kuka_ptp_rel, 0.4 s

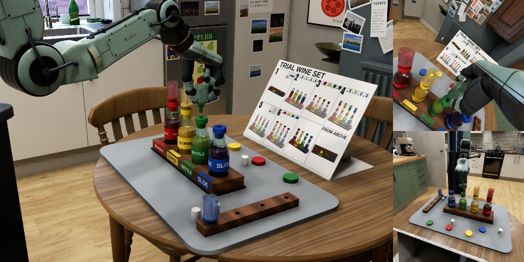R joints 31 3 106 -6 -70 9, 533 -275 247, 3 -2 -100, 76 -65 4, 29, tips 19 33 148, 33 84 150, 7 78 149, -14 52 68. Torso joints 833. Base. Camera -602 -532 576, 91 22 -35, 23 -97 0

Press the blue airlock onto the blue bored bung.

PTP_REL {A1 2.79, A2 1.09, A3 5.97, A4 1.94, A5 -7.99, A6 -3.41}
GRIP(51.9)
SET_thumb({thumb_x -0.1, thumb_y -11.7, thumb_z 1.1})
SET_index({index_x -2.0, index_y 8.3, index_z 0.0})
SET_middle({middle_x 1.0, middle_y 11.6, middle_z 1.1})
SET_ring({ring_x 0.0, ring_y -2.7, ring_z 9.4})
